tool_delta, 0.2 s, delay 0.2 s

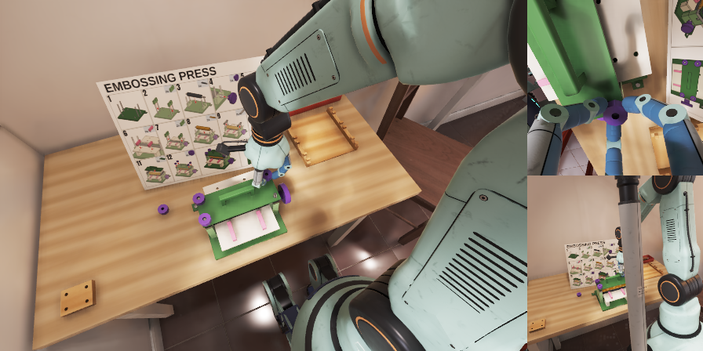R 7 513 298, -1 100 0, 41 0 91, 21, tips 0 -18 146, 16 8 146, -17 8 146. Base. Head -22 60. Camera 641, 0 87 50, 100 0 0

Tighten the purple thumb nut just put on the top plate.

R500501500500500609485t500511495i482497492m516491492 B500500500 E500499
